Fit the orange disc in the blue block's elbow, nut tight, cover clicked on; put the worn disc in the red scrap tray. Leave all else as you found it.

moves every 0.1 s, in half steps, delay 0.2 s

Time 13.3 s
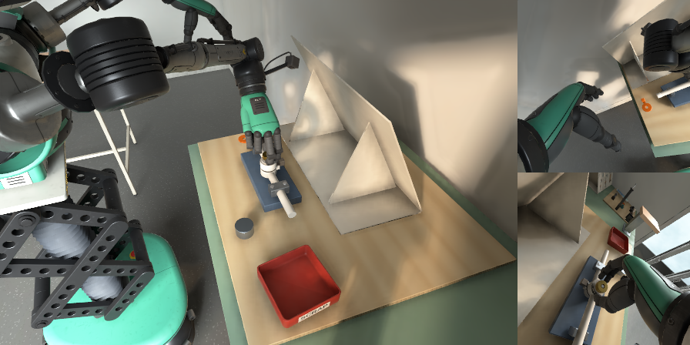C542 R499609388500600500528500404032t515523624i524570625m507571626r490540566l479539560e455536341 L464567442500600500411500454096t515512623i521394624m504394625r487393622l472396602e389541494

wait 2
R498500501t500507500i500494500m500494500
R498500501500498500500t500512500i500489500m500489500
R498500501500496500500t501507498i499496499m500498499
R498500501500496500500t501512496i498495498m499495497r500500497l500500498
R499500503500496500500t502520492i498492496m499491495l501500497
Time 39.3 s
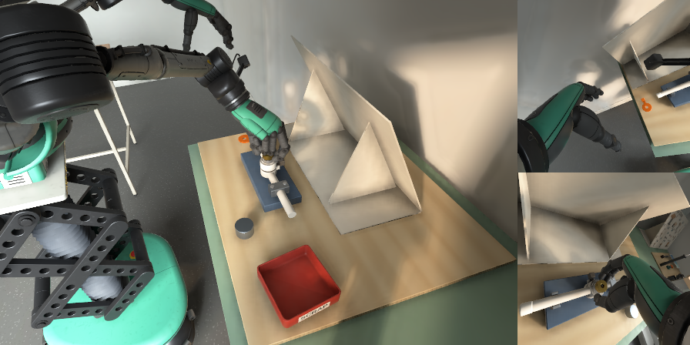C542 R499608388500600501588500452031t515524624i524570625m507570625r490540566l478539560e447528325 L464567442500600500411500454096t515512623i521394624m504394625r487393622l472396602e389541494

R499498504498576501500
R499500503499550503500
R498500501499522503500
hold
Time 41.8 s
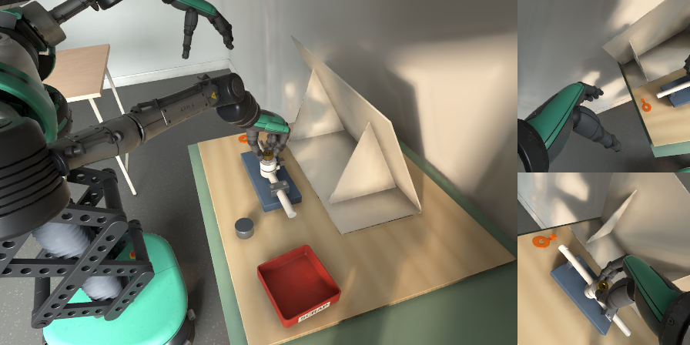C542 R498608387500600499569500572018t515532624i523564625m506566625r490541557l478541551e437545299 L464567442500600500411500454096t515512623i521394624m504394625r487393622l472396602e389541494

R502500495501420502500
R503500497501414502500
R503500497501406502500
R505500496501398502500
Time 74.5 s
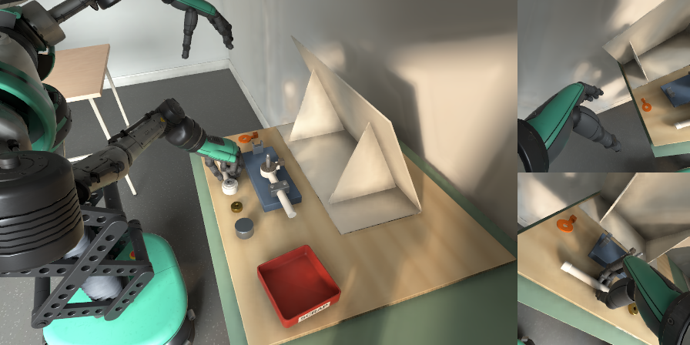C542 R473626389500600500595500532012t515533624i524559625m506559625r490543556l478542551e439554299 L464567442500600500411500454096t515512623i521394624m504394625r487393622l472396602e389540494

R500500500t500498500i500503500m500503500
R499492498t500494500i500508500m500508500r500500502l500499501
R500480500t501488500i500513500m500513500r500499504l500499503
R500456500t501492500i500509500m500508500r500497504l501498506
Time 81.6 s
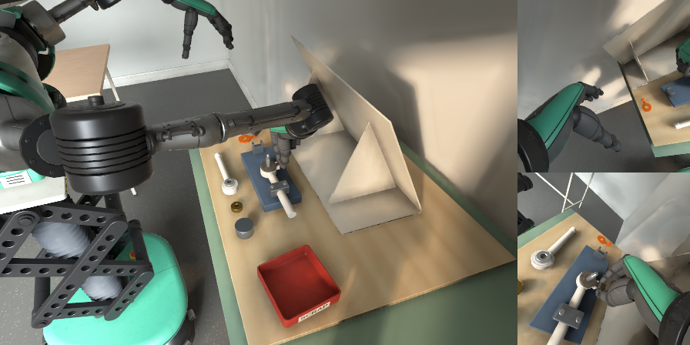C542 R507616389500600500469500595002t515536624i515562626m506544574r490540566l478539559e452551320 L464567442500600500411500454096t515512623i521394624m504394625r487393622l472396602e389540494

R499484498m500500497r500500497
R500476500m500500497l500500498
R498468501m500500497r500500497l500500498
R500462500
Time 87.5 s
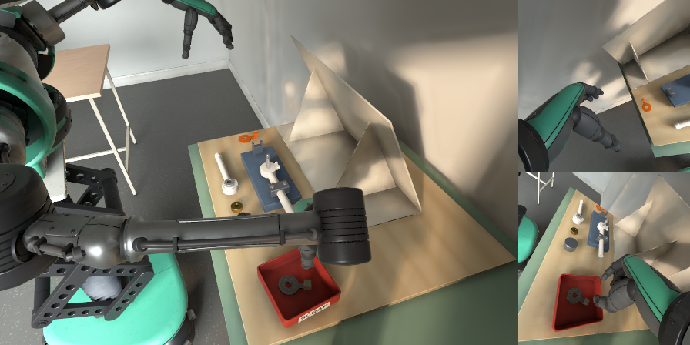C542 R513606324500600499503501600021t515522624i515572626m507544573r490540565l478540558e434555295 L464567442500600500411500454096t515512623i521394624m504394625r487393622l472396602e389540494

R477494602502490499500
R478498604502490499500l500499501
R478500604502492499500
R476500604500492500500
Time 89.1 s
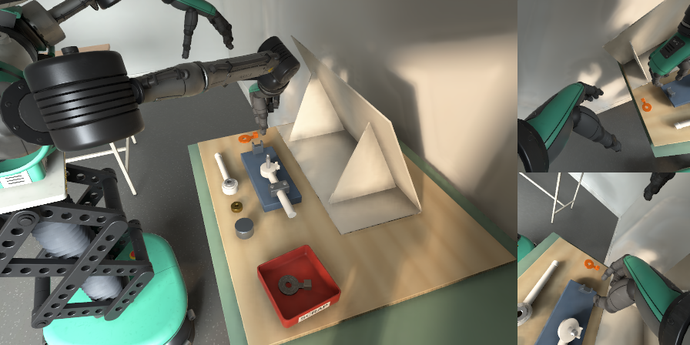C542 R494602411500600499475501597021t515522625i515572626m507544574r490540566l479539560e452538326 L464567442500600500411500454096t515512623i521394624m504394625r487393622l472396602e389540494

R485556565502494499500
R490560548502496499500
R495554527
R498544511
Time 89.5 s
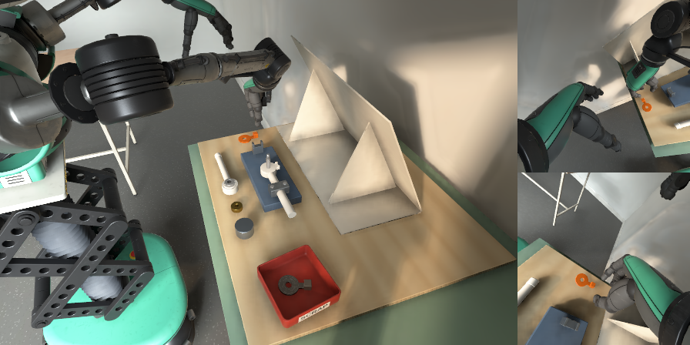C542 R490611429500600499469501595021t515522625i515572626m507544574r490540566l479539560e456541340 L464567442500600500411500454096t515512623i521394624m504394625r487393622l472396602e389540494

R499528504
R500516500
hold
hold
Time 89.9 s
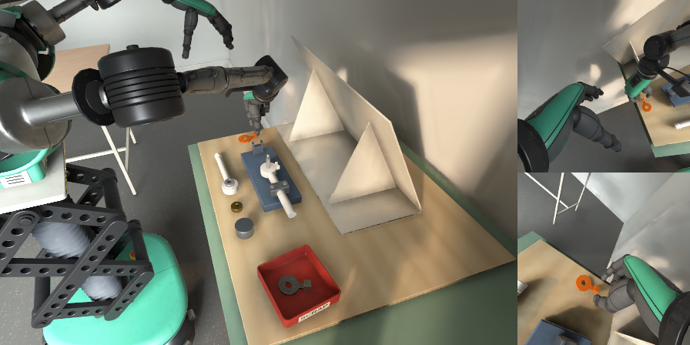C542 R490620433500600500469500595021t515522625i515572626m507544574r490540566l479539560e458546344 L464567442500600500411500454096t515512623i521394624m504394625r487393622l472396602e389540494

R500500500
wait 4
Rt500501500i500499500
R501500497500502500500t500513497i501488497m500500499r500500499l500500499
R501506497500504500500t500502500i500498500m499500500r499500500l501500500
R501510497500504500500t501508498i501492498
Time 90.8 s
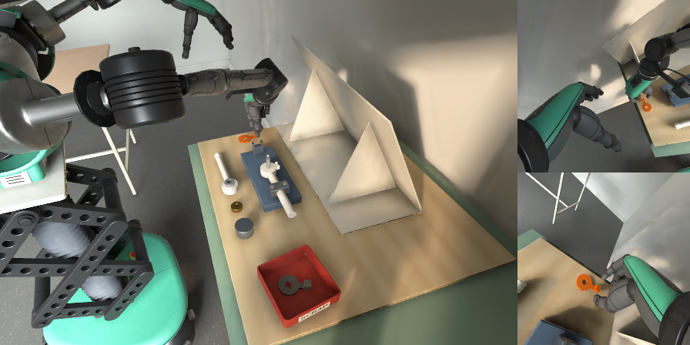C542 R490621433500600500469500595020t515522624i515572626m507544574r490540566l479539560e458546344 L464567442500600500411500454096t515512623i521394624m504394625r487393622l472396602e389540494

R499516498t502520493i503480493m500500498r500500498l500501498
R500516500t500503500i500497500m501500500r501500500l500501500
R500514500t499490503i498510503m500500501r500500501l500500501
R500514500t498485504i497516504
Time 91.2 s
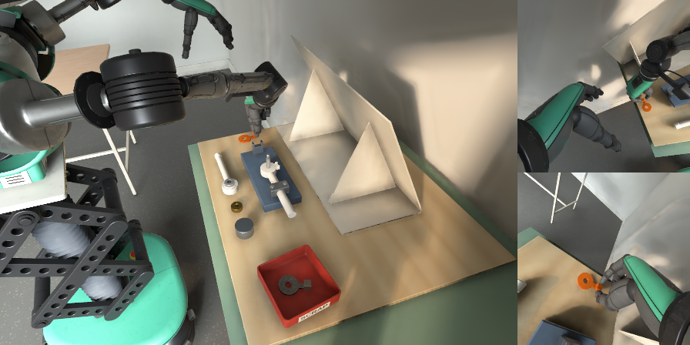C542 R490623433500600500471500596000t516536622i517558622m506544573r490540565l479539559e458547344 L464567442500600500411500454096t515512623i521394624m504394625r487393622l472396602e389540494

R501516497498500501500t498483504i499508502
Rt498482504i500502501
Rt498482504i500499500
Rt499487502
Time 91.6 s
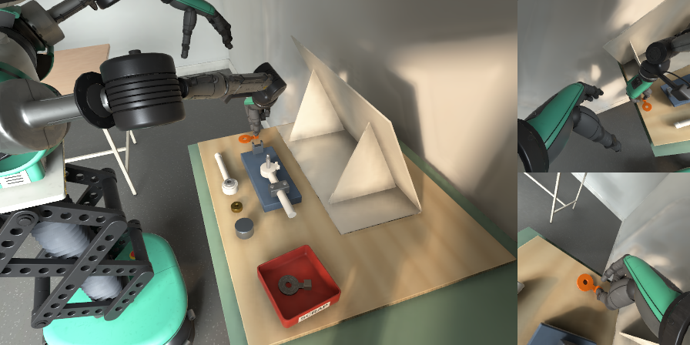C542 R490623433500600500471500596006t516535622i515569626m506544574r490540566l479539560e458547345 L463567442501600500411500454096t515512623i521394624m504394625r487393622l472396602e389540494

Rt501501500
Rt501506499
Rt501507499
Rt500505499
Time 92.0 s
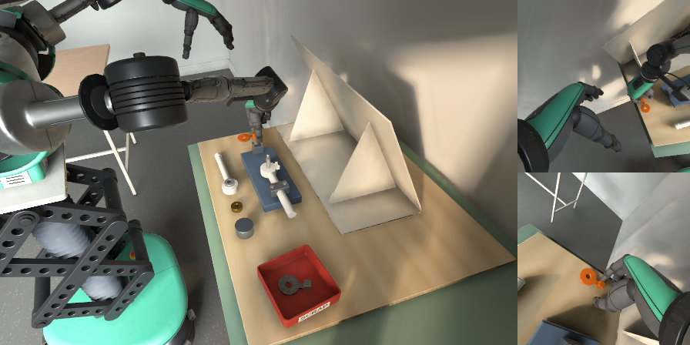C542 R490626433500600499471500596022t514518626i515568626m506544574r490540566l479539560e459548345 L464567442500600500411500454096t515512623i521394624m504394625r487393622l472396602e389540494

R500498500
R500494500
R500488500
R498480501
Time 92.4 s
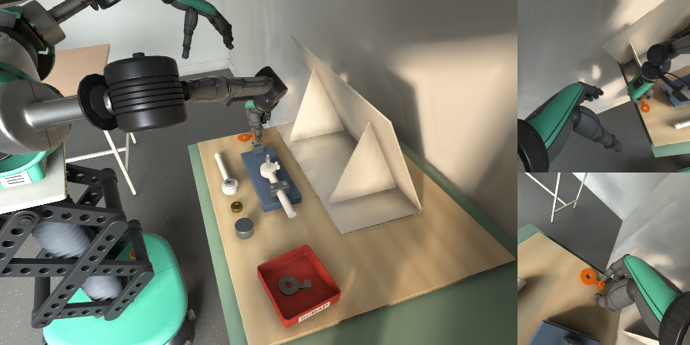C542 R490626433500600500471500596015t515525624i515568626m506544574r490540566l479539560e459548344 L464567442500600500411500454096t515512623i521394624m504394625r487393622l472396602e389540494

R498476501
R500478500
R500484500
R500492500
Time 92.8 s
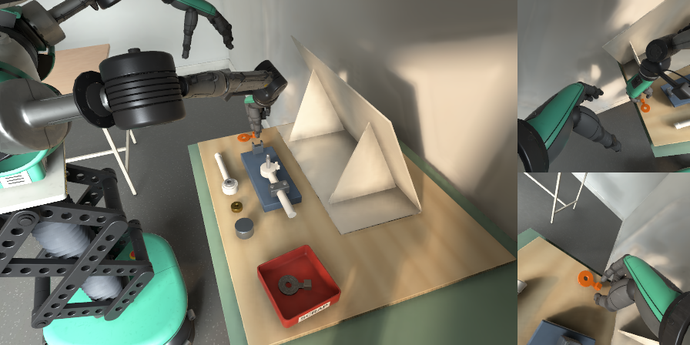C542 R490621433500600500471500596015t515526624i515568626m506544574r490540566l479539560e458546344 L464567442500600500411500454096t515512623i521394624m504394625r487393622l472396602e389540494

hold
hold
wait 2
R498500501502506499500
R496500501502512499500
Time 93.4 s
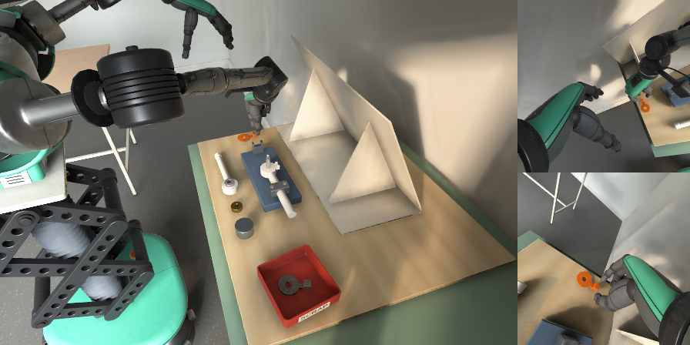C542 R490620433500600500471500596015t515526624i515568626m506544574r490540566l479539560e458546344 L464567442500600500411500454096t515512623i521394624m504394625r487393622l472396602e389540494

R494498502502514499500
R497498503500512500500
R498500501500508500500
hold
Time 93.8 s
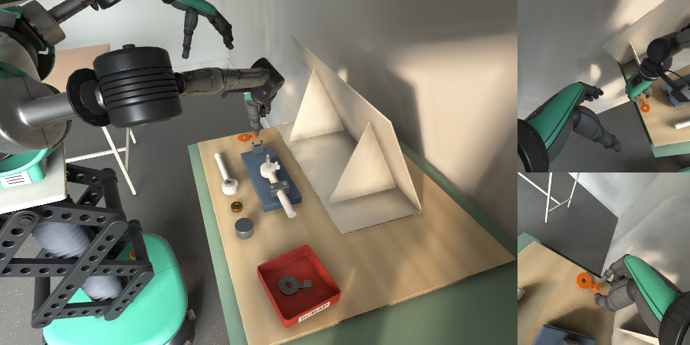C542 R490620433500600501478499597015t515526624i515568626m506544574r490540566l479539560e458544342 L464567442500600500411500454096t515512623i521394624m504394625r487393622l472396602e389540494

hold
hold
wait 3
R500502500498502501500
R501504502498504501500
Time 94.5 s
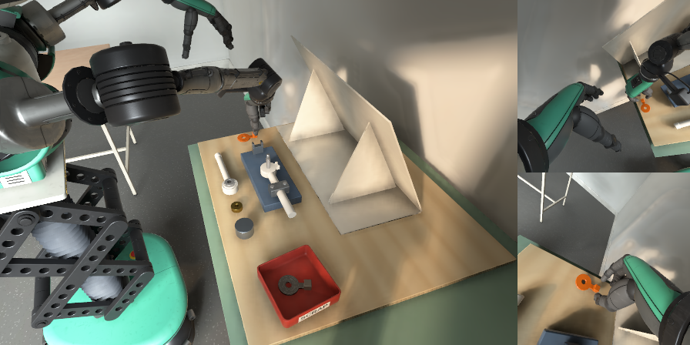C542 R490620433500600501481499598015t515526624i515568626m506544574r490540566l479539560e457544342 L464567442500600500411500454096t515512623i521394624m504394625r487393622l472396602e389540494

R501510502500506500500e501508496
R500514500500508500500e502512493
R499518498e501508497
R500518500e501506502
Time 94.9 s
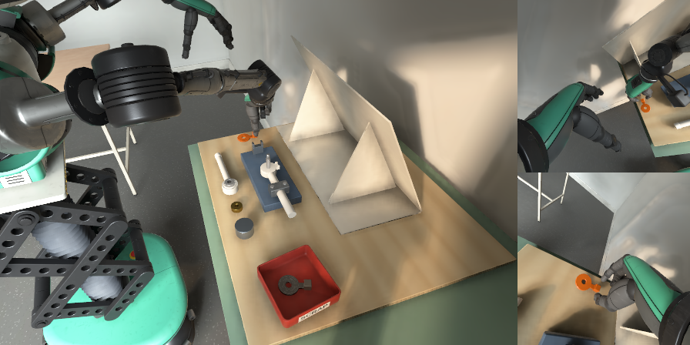C542 R490622433500600500484500599015t515526624i515568626m506544574r490540566l479539560e457544342 L464567442500600500411500454096t515512623i521394624m504394625r487393622l472396602e389540494

R500516500499502498500e503510501
R498510501e502506499
Re500500500
R500500500
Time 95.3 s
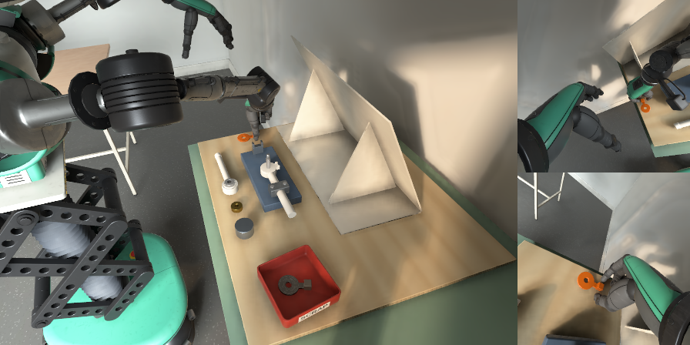C542 R490626433500600500487500599015t515526624i515568626m506544574r490540566l479539560e458546342 L464567442500600500411500454096t515512623i521394624m504394625r487393622l472396602e389540494

hold
hold
hold
Rt500502500i500497500
R500500500501500502500t500505500i500495500
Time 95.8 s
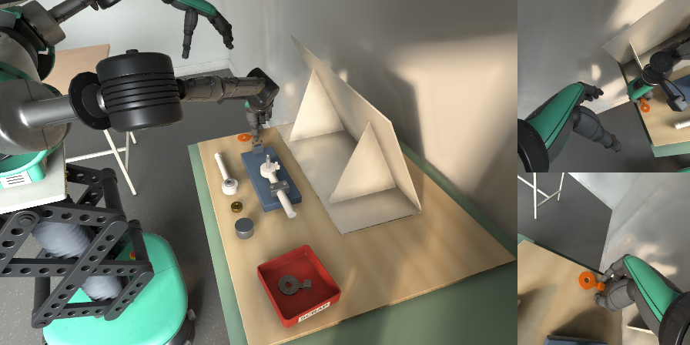C542 R490626433500600500487500599015t515526624i515568626m506544574r490540566l479539560e458546342 L464567442500600500411500454096t515512623i521394624m504394625r487393622l472396602e389540494

Ri500494500
Rt500505500i500494500
R499500498t500504500i501493500
Rt500504500i501493500
Rt500504500i501492499
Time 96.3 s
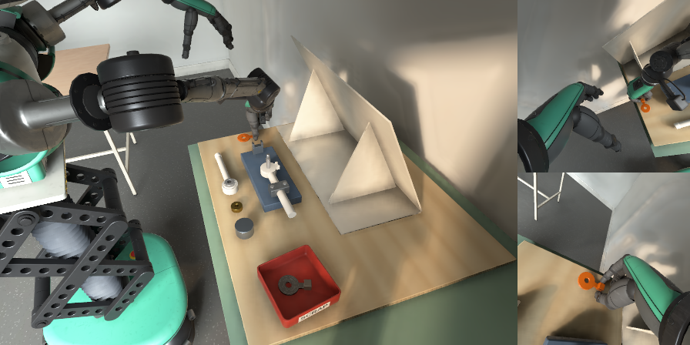C542 R490626433499600500487500599008t515531624i515563626m506544574r490540566l479539560e458547342 L464567442500600500411500454096t515512623i521394624m504394625r487393622l472396602e389540494

Rt500501500i500495499
Rt500506498i501492497m500500499r500500499l500500499
Rt501510497i502489496m500500497r500500497l501500497
R502494499t501513496i502487496
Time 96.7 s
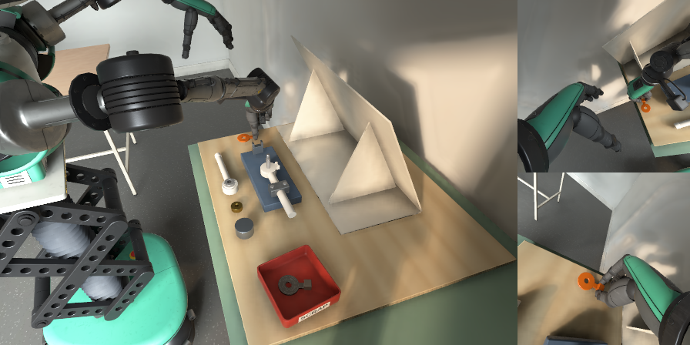C542 R490626433499600500487500599003t515533625i516559626m506544574r490540566l479539560e458547342 L464567442500600500411500454096t515512623i521394624m504394625r487393622l472396602e389540494

R502482499t501512496i502488496m500500497r500500497l501501497
R500460500t501513496i502487496m500500497r500500497
R500442500t501512496m500500497r500500497l500500498
R502432495m500500497r500500497l500500498
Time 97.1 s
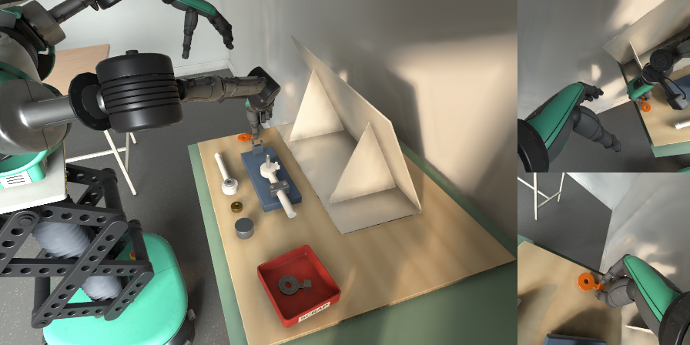C542 R490623433499600500487500599002t515534624i516558626m506544570r490540563l479540556e458545341 L464567442500600500411500454096t515512623i521394624m504394625r487393622l472396602e389540494

R505432485500498500500
R515440460500494500500m500500497r500501497l500501498
R526454435500492500500
R533472416500490500500m500500497r500501498l500501498
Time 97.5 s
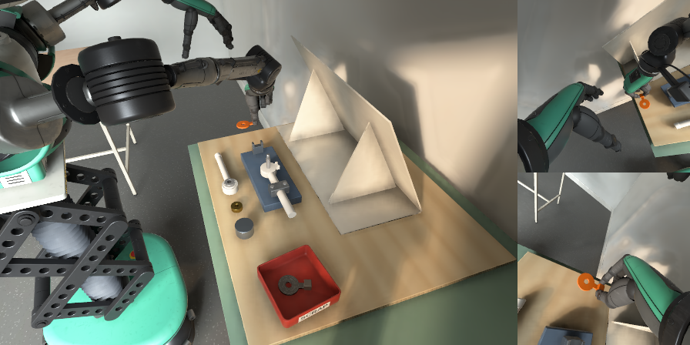C542 R491611432500600500486500599002t515534624i516557626m506544567r490540560l479540554e456541339 L464567442500600500411500454096t515512623i521394624m504394625r487393622l472396602e389540494

R537484403499488503500
R540492398499486503500m500501498r500501499l500501498
R539496401500486500500
R538498405500488500500
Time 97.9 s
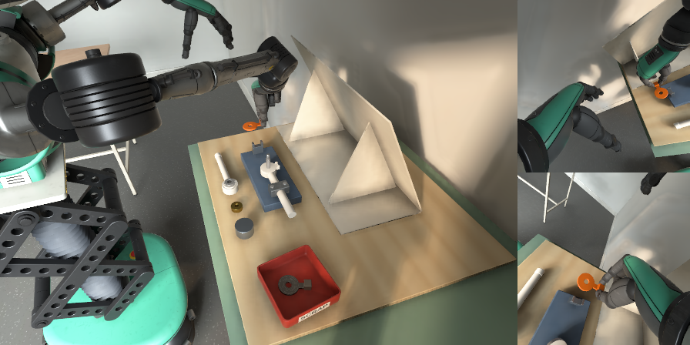C542 R498604412500600500478500598002t515534624i516557626m506544564r490541557l478541552e453543325 L464567442500600500411500454096t515512623i521394624m504394625r487393622l472396602e389540494

R534500413498490501500r500501499
R524502436498492501500
R514502463
R507500483498498501500
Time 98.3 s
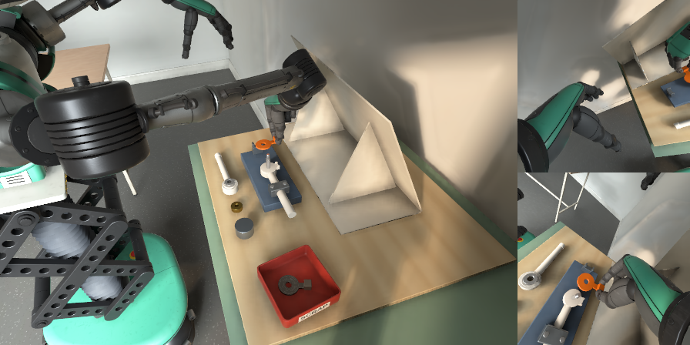C542 R506603393500600500470499595003t515534624i516557626m506545563r490542556l478542551e451546320 L464567442500600500411500454096t515512623i521394624m504394625r487393622l472396602e389540494

hold
hold
hold
hold
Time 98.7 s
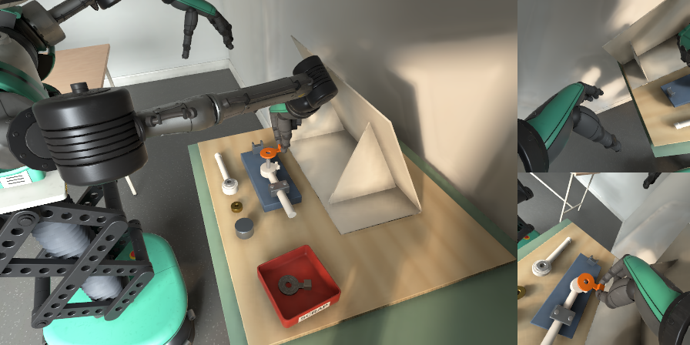C542 R507604389499600500469500595003t515534624i516557626m506545563r490543556l478542550e451546319 L464567442500600500411500454096t515512623i521394624m504394625r487393622l472396602e389540494

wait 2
R499498503502500499500
R499500503504500499500
R499502503506500498500
R497504503508500497500
R496508501
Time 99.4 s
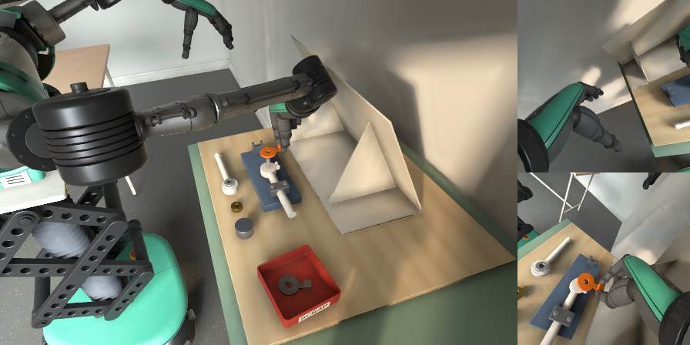C542 R507604390500600501469499595003t515534624i516557626m506545563r490543556l478542550e451546319 L464567442500600500411500454096t515512623i521394624m504394625r487393622l472396602e389540494

R498512501
R500510500t502512496
R500508500
hold
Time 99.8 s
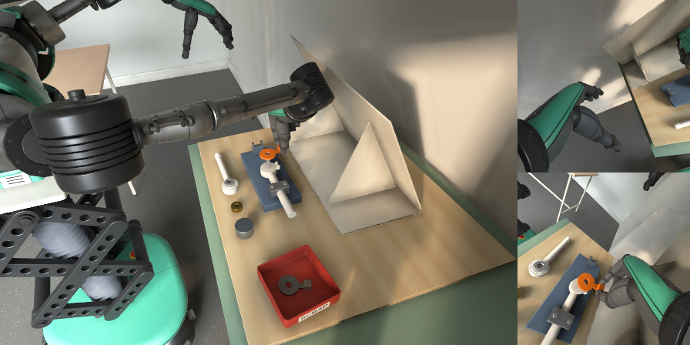C542 R507605390501600504468496595003t515534624i516557626m506545563r490543556l478542550e451548318 L464567442500600500411500454096t515512623i521394624m504394625r487393622l472396602e389540494

hold
hold
hold
hold
R500498500504502499500
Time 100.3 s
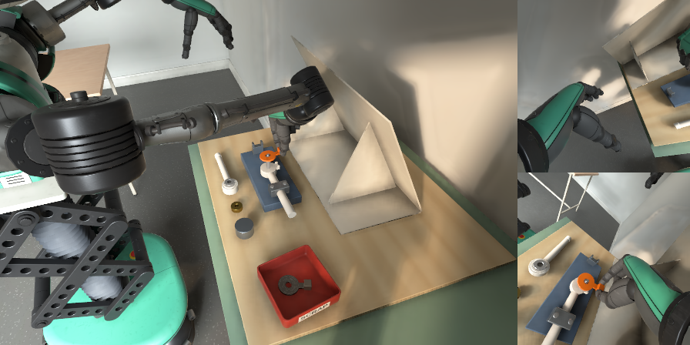C542 R507607390501600504468496595003t515533624i516557626m506545563r490543556l478542550e451548318 L464567442500600500411500454096t515512623i521394624m504394625r487393622l472396602e389540494

R499498498506504500500
R499502496509504501500
R499506496507502502500
R501510497504502501500
R500516500
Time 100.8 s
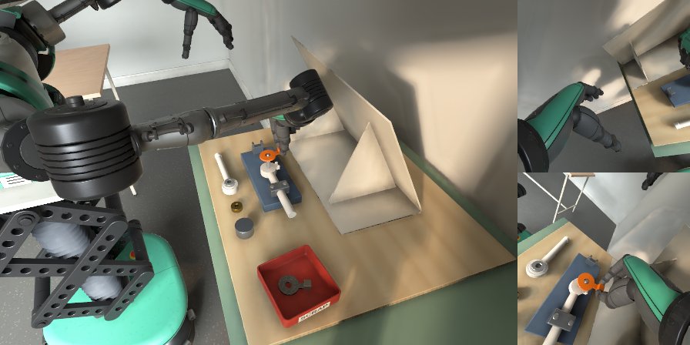C542 R507607390501600508471492595003t515533624i516557626m506545563r490543556l478542550e450549316 L464567442500600500411500454096t515512623i521394624m504394625r487393622l472396602e389540494

R498524501
R498526501
R499524498
R499520498
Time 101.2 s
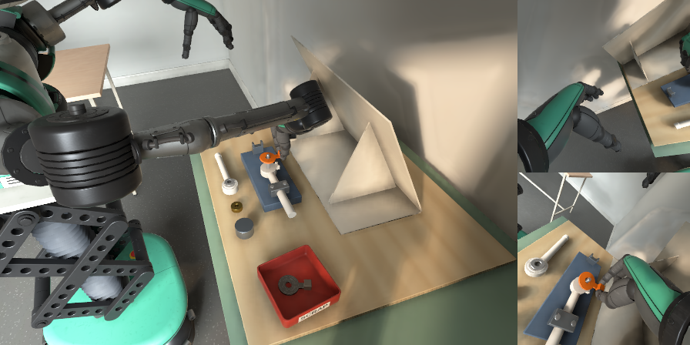C542 R507611390501599510471490595003t515534624i516557626m506545563r490543556l478542550e450551315 L464567442500600500411500454096t515512623i521394624m504394625r487393622l472396602e389540494

R497514499
R498510501
R500510500
R499510498
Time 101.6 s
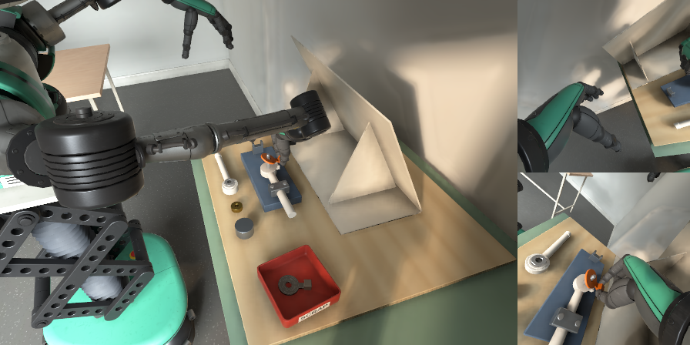C542 R507614390501599511471490595002t515534624i516557626m506545563r490543556l478542550e450552316 L464567442500600500411500454096t515512623i521394624m504394625r487393622l472396602e389540494

hold
hold
hold
R499506498501500496500
R497504499503498490500
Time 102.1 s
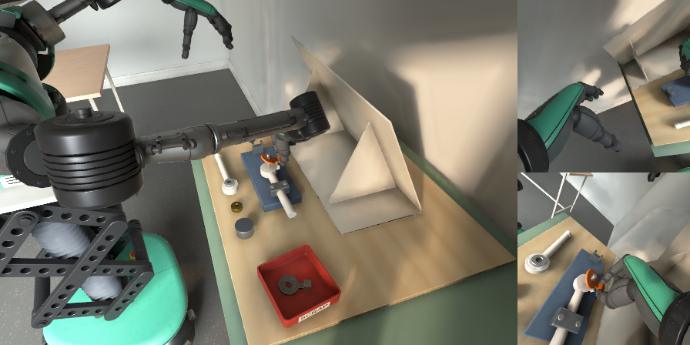C542 R507614390501599511471490595002t515534624i516557626m506545563r490543556l478542550e451552316 L464567442500600500411500454096t515512623i521394624m504394625r487393622l472396602e389540494

R497500499507498483500
R497496499509498478500t503511497i502487495e480494467
R496494499508500476500
R496492499509500473500
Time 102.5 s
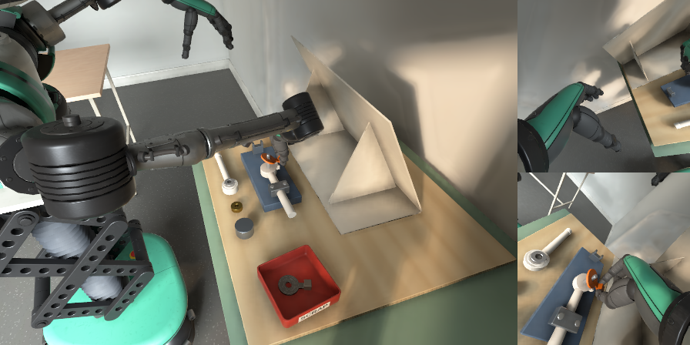C542 R507614390510599514470490595003t515534624i516557626m506545563r490543556l478542550e449552312 L464567442500600500411500454096t515512623i521394624m504394625r487393622l472396602e389540494

R495494498509498473500
R495494498508498476500
R494496500508498476500
R494498500508498476500
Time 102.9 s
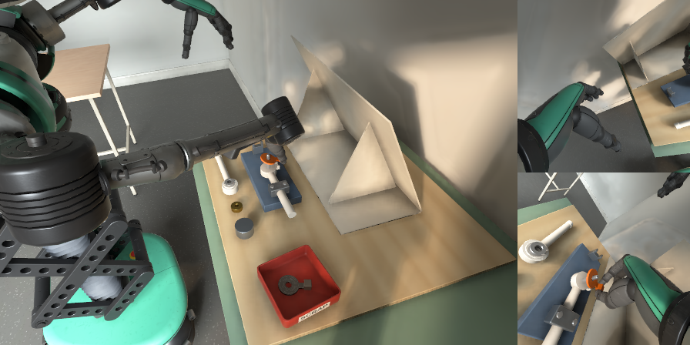C542 R507612390529594520467490594003t516533624i516557626m506545563r490543556l478542550e444552305 L464567442500600500411500454096t515512623i521394624m504394625r487393622l472396602e389540494

R496498499508500480500
R497498499505500485500e486502484
R497498499504500492500
hold
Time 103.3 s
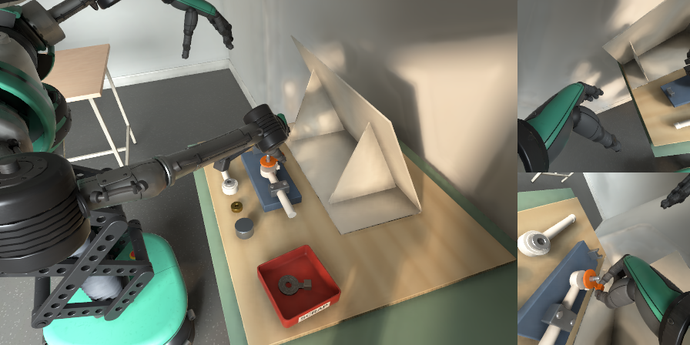C542 R506612390544586525465490593003t516533624i516557626m506545563r490543556l478542550e438555299 L464567442500600500411500454096t515512623i521394624m504394625r487393622l472396602e389540494

hold
hold
hold
R500498500
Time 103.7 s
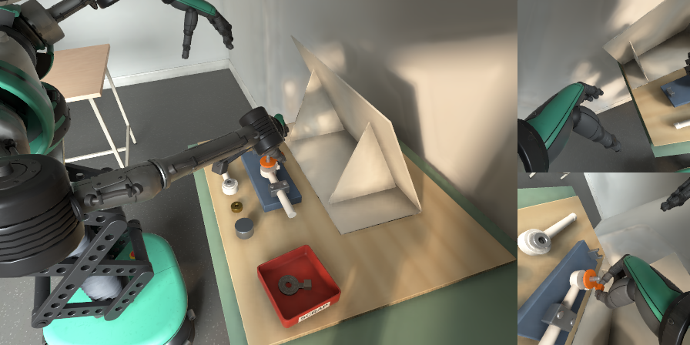C542 R506611390545586526465490593003t516533624i516557626m506545563r490543556l478542550e438555298 L464567442500600500411500454096t515512623i521394624m504394625r487393622l472396602e389540494

Rt500512497
hold
hold
R500500500498500501500
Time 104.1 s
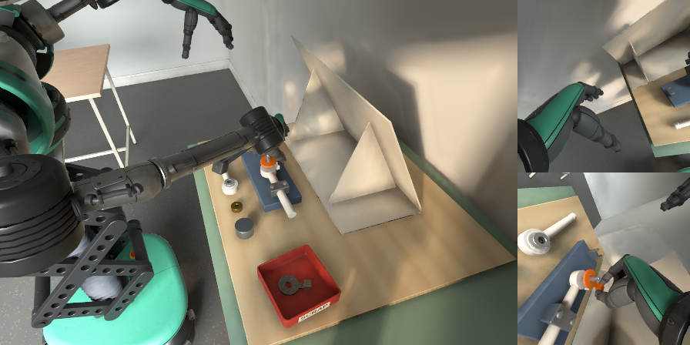C542 R506611390545586526465490593003t516533624i516557626m506545563r490543556l478542550e438555298 L464567442500600500411500454096t515512623i521394624m504394625r487393622l472396602e389540494

R500502500496500499500
R501504502491500499500
R501506502491502499500
R501508502492502501500
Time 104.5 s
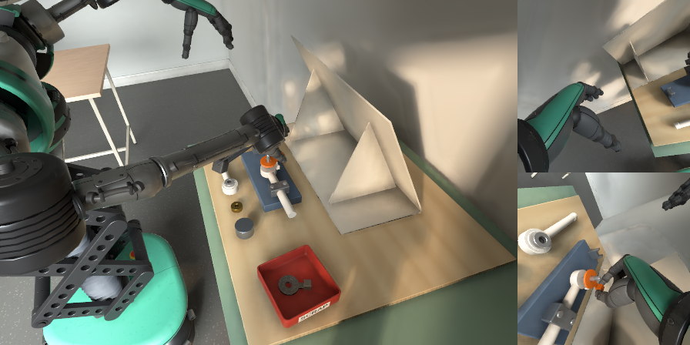C542 R506612390545586524465492593003t516533625i516557626m506545563r490543556l478542550e438554299 L464567442500600500411500454096t515512623i521394624m504394625r487393622l472396602e389540494

R500510500
R500510500
R500510500
R500508500
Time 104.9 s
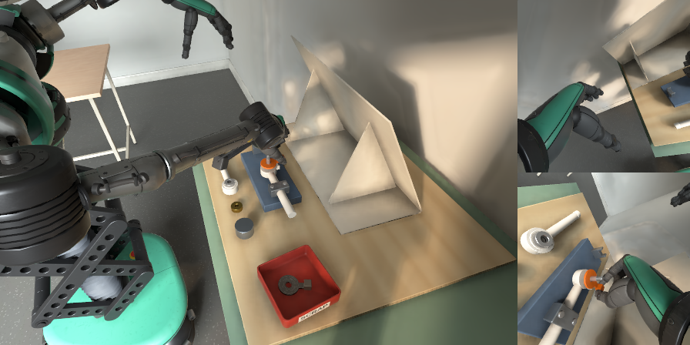C542 R506614390545587520465496594003t515533625i516557626m506545563r490543556l478542550e440553300 L464567442500600500411500454096t515512623i521394624m504394625r487393622l472396602e389540494

R500508500
R500506500
hold
R500500500
